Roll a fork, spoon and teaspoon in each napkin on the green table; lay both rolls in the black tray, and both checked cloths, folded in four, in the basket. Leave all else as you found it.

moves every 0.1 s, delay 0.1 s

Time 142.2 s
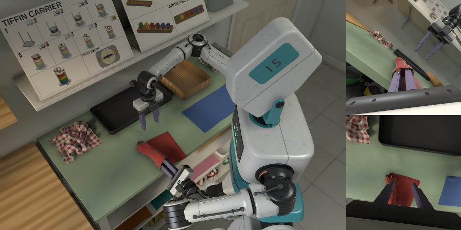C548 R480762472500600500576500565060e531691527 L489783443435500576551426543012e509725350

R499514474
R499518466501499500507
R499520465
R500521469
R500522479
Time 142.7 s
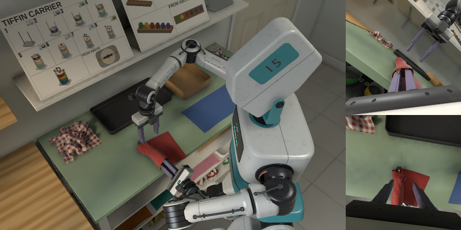C548 R479770458500600501576499566067e523694518 L489783443435500576551426543012e509725350

R500522490
R500521496
R500521499
R500521500
R500519501
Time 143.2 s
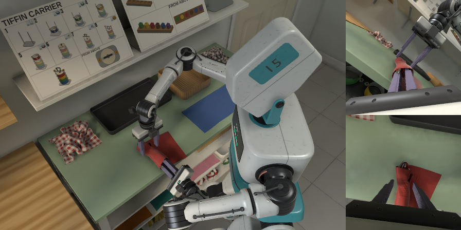C548 R479782452500600501576500566067e519699513 L489783443435500576551426543012e509725350

R500514500
R499509500
hold
R500501500
hold
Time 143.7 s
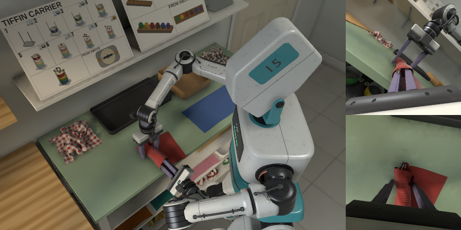C548 R479788452500600501576500566067e519703513 L489783443435500576551426543012e509725350

hold
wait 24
R500500500500500499497
R500499500
hold
hold
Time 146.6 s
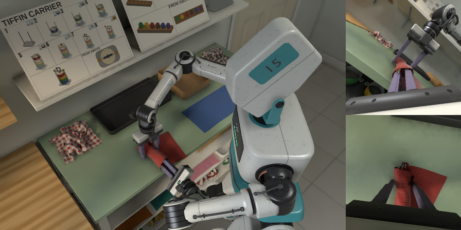C548 R479788452501600500575499566067e519703513 L489783443435500576551426543012e509725350

R500500500500500501497
hold
R500500500500500500497
hold
R500500500500500500497
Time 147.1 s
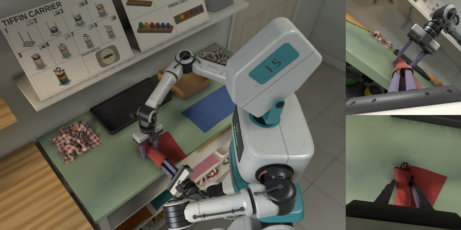C548 R479788452500600501575500566058e519702513 L489783443435500576551426543012e509725350

hold
R500500500500500500497
hold
R500500500500500500497
hold
